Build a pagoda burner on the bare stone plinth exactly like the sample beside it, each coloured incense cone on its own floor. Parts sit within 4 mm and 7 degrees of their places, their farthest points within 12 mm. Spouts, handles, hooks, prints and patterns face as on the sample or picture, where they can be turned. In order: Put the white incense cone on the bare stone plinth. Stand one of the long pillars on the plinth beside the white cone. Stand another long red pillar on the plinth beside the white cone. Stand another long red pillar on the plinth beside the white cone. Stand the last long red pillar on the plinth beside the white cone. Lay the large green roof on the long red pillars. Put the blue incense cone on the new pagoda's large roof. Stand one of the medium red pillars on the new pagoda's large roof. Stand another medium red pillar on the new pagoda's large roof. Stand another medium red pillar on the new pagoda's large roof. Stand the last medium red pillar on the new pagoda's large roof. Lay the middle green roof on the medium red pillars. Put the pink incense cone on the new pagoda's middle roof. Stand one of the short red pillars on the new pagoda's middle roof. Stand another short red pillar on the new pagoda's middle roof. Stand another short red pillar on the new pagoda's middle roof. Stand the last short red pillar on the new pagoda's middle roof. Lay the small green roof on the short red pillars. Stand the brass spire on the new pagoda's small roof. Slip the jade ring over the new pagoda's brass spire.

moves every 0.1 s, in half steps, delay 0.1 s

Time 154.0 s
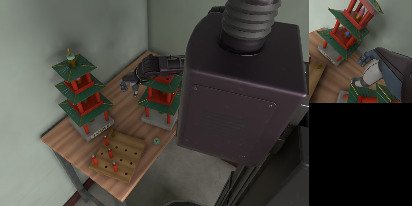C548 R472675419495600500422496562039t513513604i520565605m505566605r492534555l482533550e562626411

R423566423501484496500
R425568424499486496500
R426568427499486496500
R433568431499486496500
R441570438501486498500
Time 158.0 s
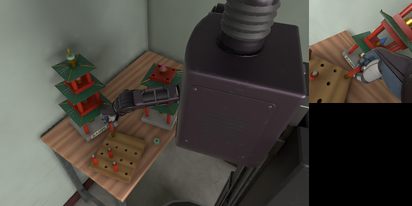C548 R455695401499600500415499552010t513528604i520550605m505551605r492534548l482534544e540640395

R559420572499514502500
R554424579501514503500
R549426588502514501500
R543430592500514500500r500501499l500501499e540442561
R538432596500518500500e532440558
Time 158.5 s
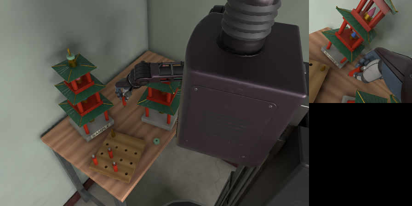C548 R469677421497600500421497561010t513528604i520550605m505551605r492534548l482535543e555631408

R537434598500520500500e530440553
R541432593503520499500e530442547
R549430583503520499500e536440541
R561426567503520499500
R571428551501520498500
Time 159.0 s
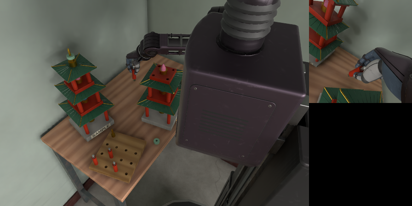C548 R479660443497600501432497573010t513528604i520550605m505551605r492535547l482536543e563617420

R576432532501520498500
R577438521503518499500
R578448513503516499500e564472476
R574464507501514498500e559470477
R556492503501512498500e546480478
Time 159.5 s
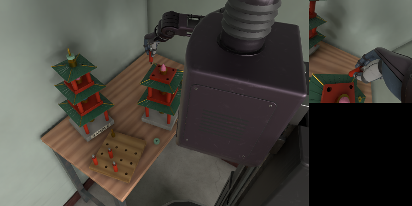C548 R498645451498600502444497583010t513528604i520550605m505551605r492535547l482536543e578605421

R536514500501508498500
R517522500
R505518498
hold
hold
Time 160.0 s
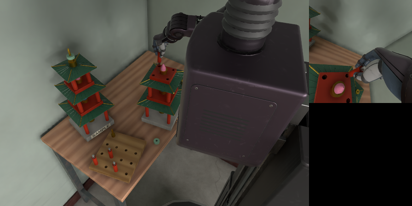C548 R505648451499600503448497585010t513528604i520550605m505551605r492535547l482536543e584604417

R498500499
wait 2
R496504499499500497500
R496510499498500495500
R496514499
R496516499t502511496r499501500
